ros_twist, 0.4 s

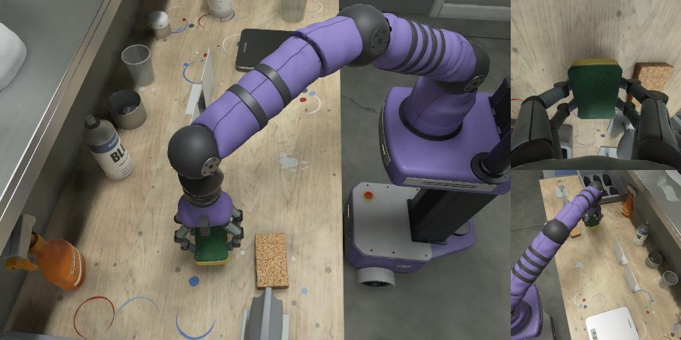R 566 429 982, 0 12 -99, -99 -17 -2, 55, tips 18 -36 147, 18 35 147, -18 35 147, -18 -35 147. Camera 447 682 1665, 6 -52 -85, -99 -11 -1

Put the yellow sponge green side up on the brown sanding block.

twist: {linear: {x: -0.211, y: 0.026, z: 0.004}, angular: {x: 0.00, y: -0.01, z: -0.02}}
gripper: {position: 0.039}
thumb: {thumb_x: 0.000, thumb_y: 0.000, thumb_z: 0.000}
index: {index_x: 0.000, index_y: 0.000, index_z: 0.000}
middle: {middle_x: 0.000, middle_y: 0.000, middle_z: 0.000}
ring: {ring_x: 0.000, ring_y: 0.000, ring_z: 0.000}
